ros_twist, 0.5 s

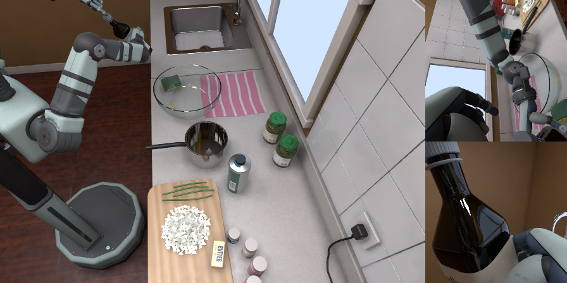R 617 62 236, 11 81 -58, 88 20 44, 63, tips 13 5 105, 17 81 106, 2 79 106, -11 77 102. L 530 91 391, 47 -13 -87, 6 99 -12, 40, tips 13 -3 104, 13 -76 105, 5 -37 62, -8 -34 55. Camera -43 -899 965, 47 34 -81, 60 -80 1

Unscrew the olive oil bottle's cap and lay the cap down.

right_twist: {linear: {x: 0.001, y: 0.001, z: 0.000}, angular: {x: 0.00, y: 0.00, z: 0.00}}
right_gripper: {position: 0.048}
right_thumb: {thumb_x: 0.000, thumb_y: 0.000, thumb_z: 0.000}
right_index: {index_x: 0.000, index_y: 0.000, index_z: 0.000}
right_middle: {middle_x: 0.000, middle_y: 0.000, middle_z: 0.000}
right_ring: {ring_x: 0.000, ring_y: 0.000, ring_z: 0.000}
left_twist: {linear: {x: 0.000, y: 0.000, z: 0.000}, angular: {x: 0.00, y: 0.00, z: 0.00}}
left_gripper: {position: 0.071}
left_thumb: {thumb_x: 0.000, thumb_y: 0.025, thumb_z: -0.002}
left_index: {index_x: 0.011, index_y: -0.023, index_z: 0.000}
left_middle: {middle_x: -0.001, middle_y: -0.080, middle_z: 0.082}
left_ring: {ring_x: 0.000, ring_y: 0.000, ring_z: 0.000}
